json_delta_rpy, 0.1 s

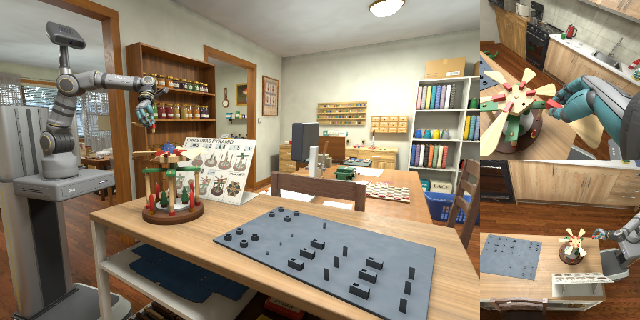R 527 50 1177, 42 -1 -91, -6 -100 -1, 8, tips 13 28 105, 20 49 105, 5 48 105. Base. Camera 1188 -753 1190, -33 93 -16, 94 33 0

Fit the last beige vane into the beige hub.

{"arm": {"grip": 0.00}, "base": {"forward": -0.2, "left": 18.5, "turn_left": -2.0}}
